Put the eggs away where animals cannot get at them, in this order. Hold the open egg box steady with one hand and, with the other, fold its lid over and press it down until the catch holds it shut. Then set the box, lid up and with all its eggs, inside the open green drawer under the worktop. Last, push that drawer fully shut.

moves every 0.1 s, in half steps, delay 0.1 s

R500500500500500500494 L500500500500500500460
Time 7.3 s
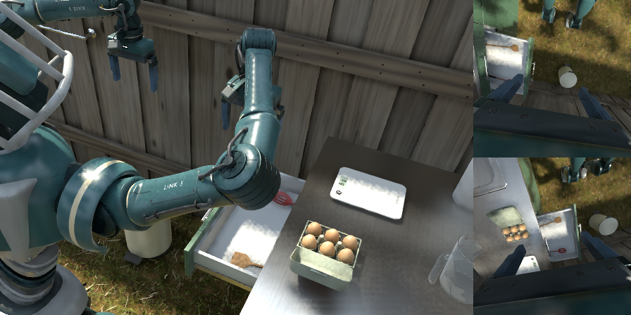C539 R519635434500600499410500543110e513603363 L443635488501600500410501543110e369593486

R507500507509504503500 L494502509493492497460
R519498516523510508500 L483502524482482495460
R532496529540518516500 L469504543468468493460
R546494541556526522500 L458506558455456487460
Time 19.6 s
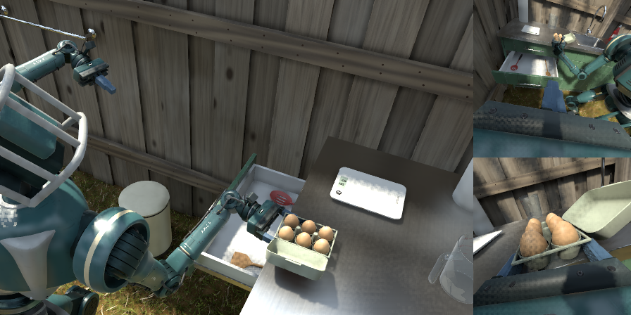C539 R557718430582500443443500418097e463750415 L411671540577537449445500417000e328661506

R497500499500502500506
hold
hold
R500500500
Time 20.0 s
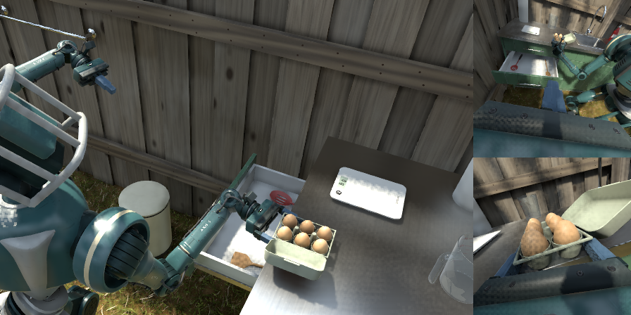C539 R556718430581500442442500419103e463749415 L411671540577537449445500417000e328661506

R499500503500496500500
R497502507500490500500
R492504510500484500500
R491504511500482500500
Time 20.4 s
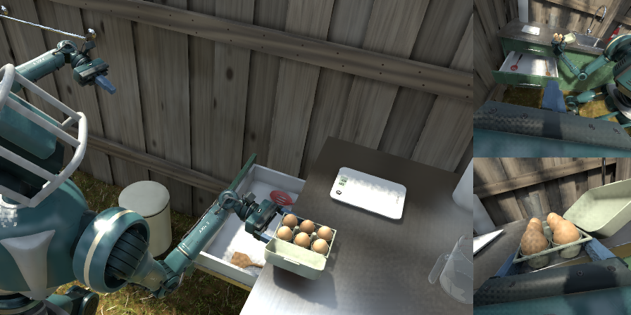C539 R556718431585501448448500415103e461751413 L411671540577537449445500417000e328661506

R492502510500484500500
R496502508500486500500
R496502505
R498502504500496500500
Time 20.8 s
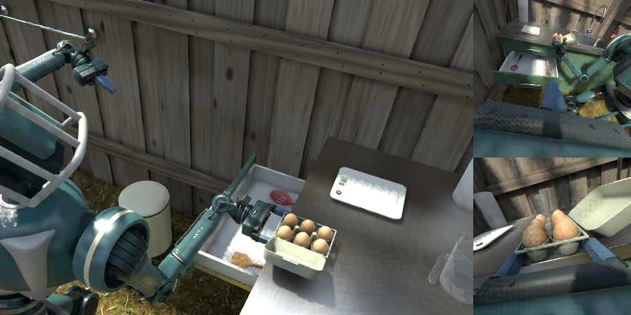C539 R554718433590501456456500410103e459752410 L411671540577537449445500417000e328661506

hold
hold
hold
R508500497
R513500494
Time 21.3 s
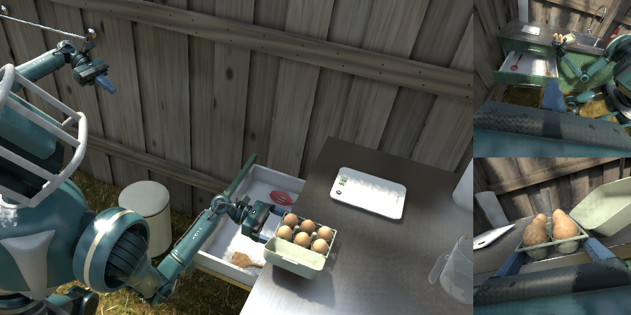C539 R555718433590501457457500410103e459753409 L411671540577537449445500417000e328661506

R520500491
R525500487
R530500487499498498500
R528500488
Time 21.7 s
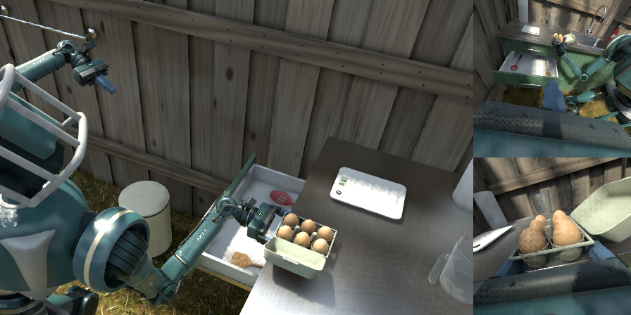C539 R560719430590500457457500410103e462752408 L411671540577537449445500417000e328661506

R520500491
R511498495
hold
R502496499
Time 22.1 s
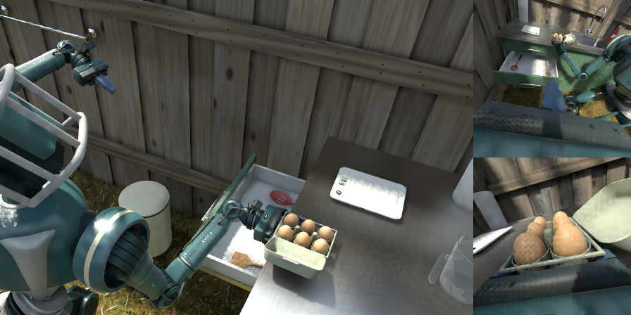C539 R563718429591500458458500409103e464752408 L411671540577537449445500417000e328661506

R500496500500500500481
hold
hold
hold
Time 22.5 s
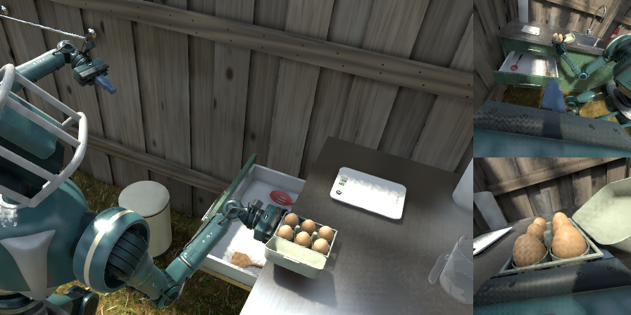C539 R563718429591500458458500409098e464752408 L411671540577537449445500417000e328661506

hold
hold
R500494500
R498486501
R496476501
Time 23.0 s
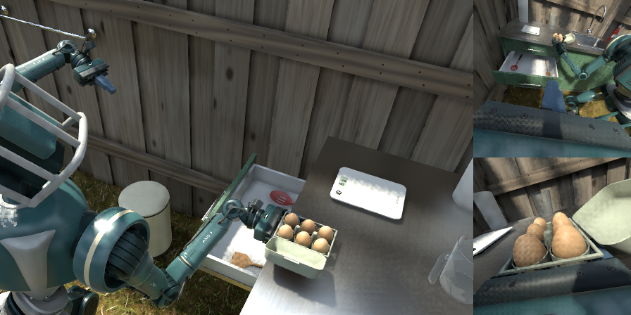C539 R563717429591500458458500409098e464752408 L411671540577537449445500417000e328661506

R496472501
R496474501
R498480501
R498488501
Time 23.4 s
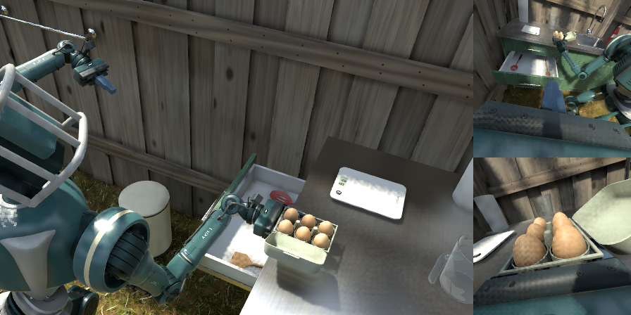C539 R562712429591500458458500409098e465751410 L411671540577537449445500417000e328661506

R498492501
hold
hold
hold
R485494506
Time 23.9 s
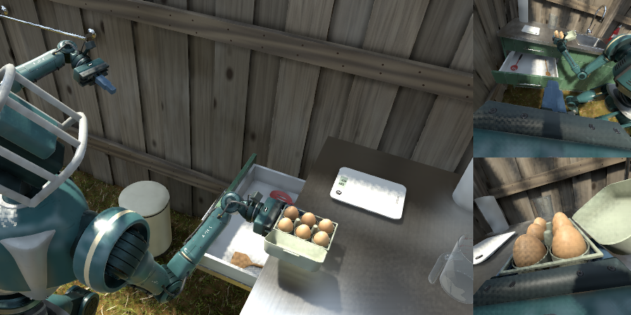C539 R562711429591500458458500409098e465751411 L411671540577537449445500417000e328661506

R465488517
R449482528500496500500
R443480537500492500500
R451484549499484498500
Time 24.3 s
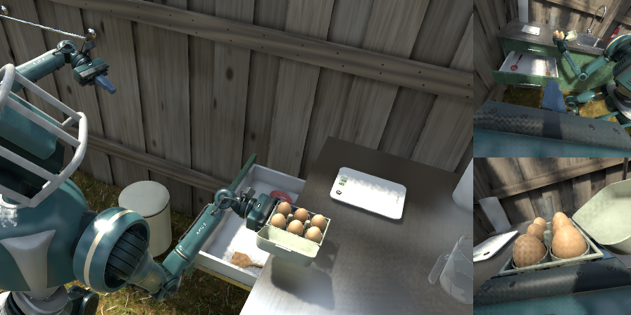C539 R554709434591501460460500409098e459751413 L411671540577537449445500417000e328661506

R465488558499474498500
R477488562499468498500
R482488566499464498500
R482490569500462500500
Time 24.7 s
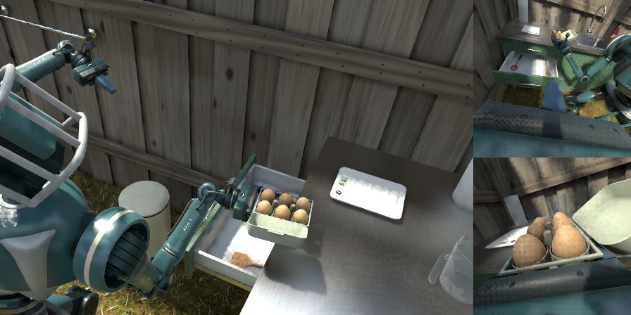C539 R547706447598500478478500402098e455752413 L411671540577537449445500417000e328661506

R481490567500462500500
R479490568499462498500
R477490565501464497500
R469490565501464497500
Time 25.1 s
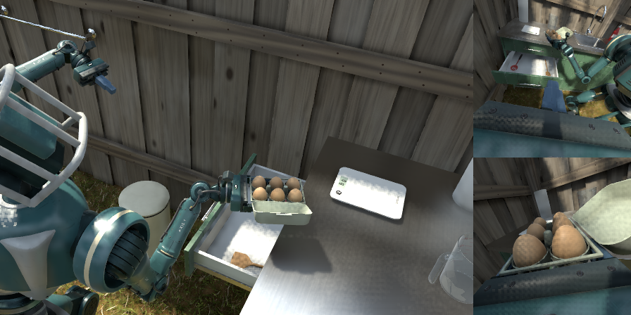C539 R542704462600500507507500400098e454752411 L411671540577537449445500417000e328661506

R464490564499462498500
R458490563500462500500e516504481
R454490561500462500500e536504475
R448490558499464498500e533504477
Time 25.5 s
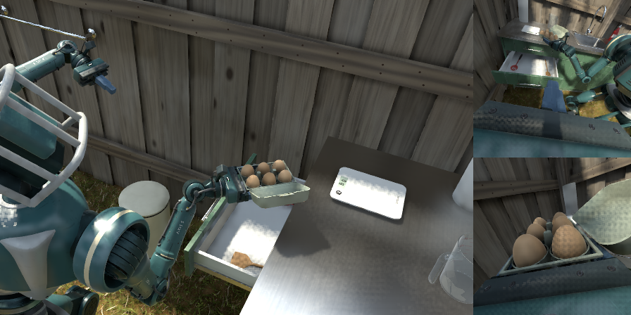C539 R534703475594500535535500406098e458753407 L411671540577537449445500417000e328661506

R441492555499464498500
R437490556500462500500
R435490554500462500500
R436490552502464499500e540498487
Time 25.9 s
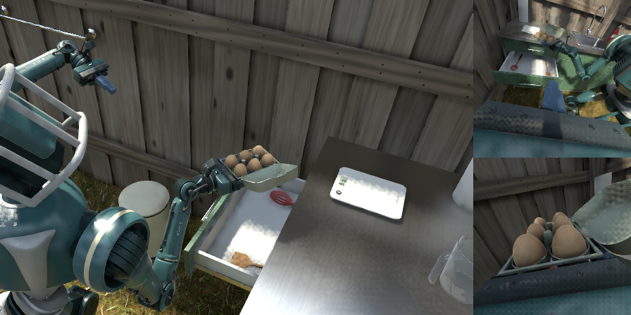C539 R521701488580501559559500420098e462753405 L411671540577537449445500417000e328661506

R433490551502464499500e553494485
R430492546500462500500e562488484
R425490540500462500500e554488487
R422490535500464500500e546488490
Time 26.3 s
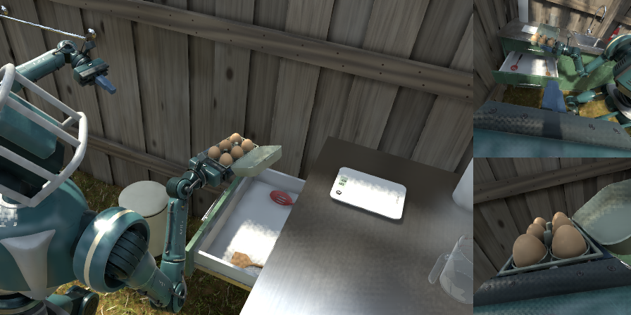C539 R506699499561501579579500439098e473751402 L411671540577537449445500417000e328661506

R418490530502462499500e552484491
R414490523502462499500e546484493
R412492520500464500500e529488500
R409490517500464500500e528484505
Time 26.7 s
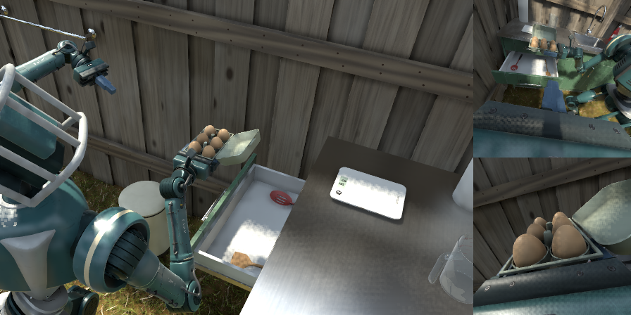C539 R487698505536500593593500464098e482748401 L411671540577537449445500417000e328661506

R410488514500462500500e543476506
R410490514500462500500e540476509
R410490511502462499500e528480512
R410490504502464499500e521484512
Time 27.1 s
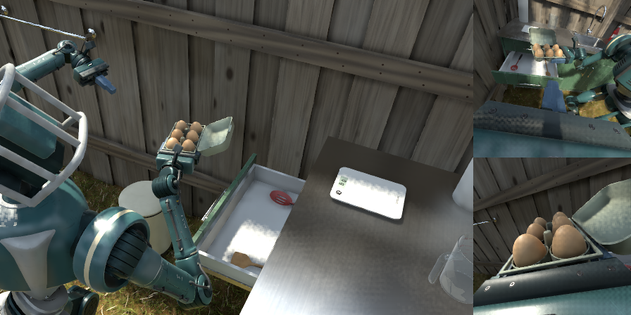C539 R467696508509501600600500491098e489744403 L411671540577537449445500417000e328661506

R410490497500464500500e532476514
R411490491500464500500e544468514
R411490484501462502500
R411490477501462502500
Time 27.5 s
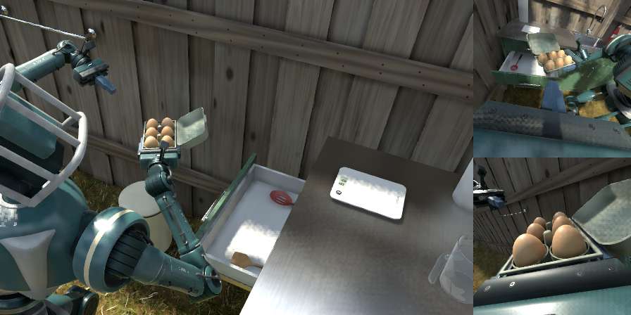C539 R448694507481501598598500519098e496738406 L411671540577537449445500417000e328661506

R412490471502462499500
R413488470502462499500
R416488470501464502500e527464525
R415490469501464502500e523462530
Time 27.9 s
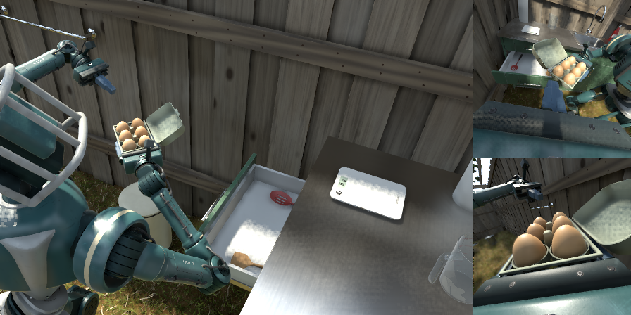C539 R428692501454500589589500546098e501732410 L411671540577537449445500417000e328661506

R415490469500464500500e516466533
R430490473500470500500e514464531
R448492480501478502500e515464526
R470496489501486502500
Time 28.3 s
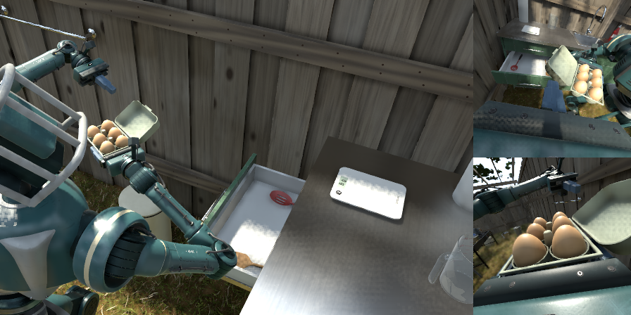C539 R412691495434501575575500566098e504724417 L411671540577537449445500417000e328661506

R485496496502492499500
R493498497
hold
R500498500501500502500
